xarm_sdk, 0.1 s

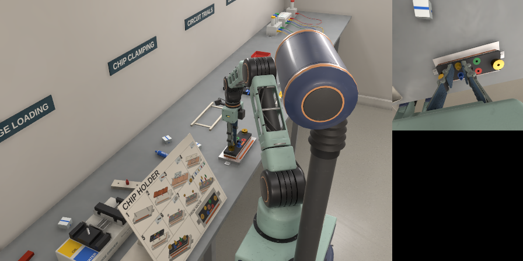R 390 -460 64, 0 0 -100, 1 -100 0, 24. Base. Camera -165 788 1011, 43 -72 -55, -87 -49 -4
arm.set_servo_cartesian([389.9, -459.6, 64.4, -179.9, 0.3, 0.6])
arm.set_gripper_position(151)
base.move(0.0, 0.0, 0.0)

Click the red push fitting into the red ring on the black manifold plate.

arm.set_servo_cartesian([390.0, -460.4, 63.4, -179.8, 0.3, 0.6])
arm.set_gripper_position(158)
base.move(0.0, -0.3, 0.0)
